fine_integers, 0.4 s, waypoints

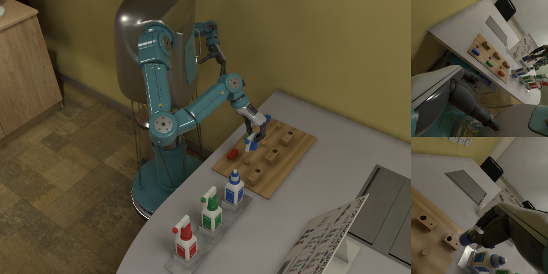R 419 -331 238, 0 0 -100, 89 -45 0, 10, tips 15 35 124, 21 59 126, 4 59 125. L 190 133 183, -32 -92 -22, -80 14 58, 96, tips 15 12 123, 21 -106 124, 4 -106 125. Base. Camera 428 -1448 1281, -12 71 -69, 99 16 -1
41932,-33140,23786,26719,16489,32,950,1492,3461,12412,2058,5917,12561,375,5906,12503,19043,13267,18334,14601,-10771,4300,9600,1520,1198,12310,2117,-10568,12423,409,-10622,12529,0,0,0

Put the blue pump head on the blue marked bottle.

37985,-44682,27527,26740,16471,-15,0,1596,4514,12090,2098,5310,12376,396,5563,12347,19059,13246,18298,14607,-10775,4292,9600,1520,1198,12310,2117,-10568,12423,409,-10622,12529,-17,-5,0
